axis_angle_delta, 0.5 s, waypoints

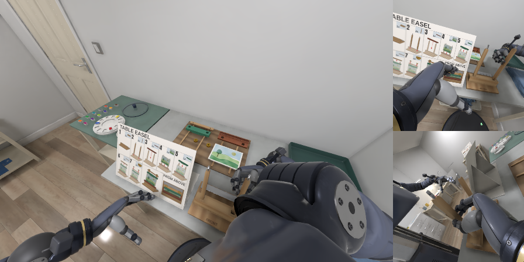R 160 -299 964, -43 89 -15, 90 43 -3, 11, tips 15 33 124, 24 59 125, 6 60 125, -10 43 56, -22 42 51. L 302 9 977, -52 -57 -64, -74 67 0, 96, tips 15 12 123, 21 -106 124, 4 -106 125, -13 -107 122, -28 -104 102. Base. Head -38 44. Camera 114 -51 1461, 56 -45 -70, -62 -78 0

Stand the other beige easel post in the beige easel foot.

right position: 0.0 0.0 -0.3; gripper: 0.0; thumb: 0.2 1.6 -0.5; index: -0.1 -0.9 -0.3; middle: 0.0 -0.7 -0.3; ring: 0.0 0.0 0.0; little: 0.0 0.0 0.0
left position: 0.0 0.0 0.0
base: 0.0 0.0 0.0
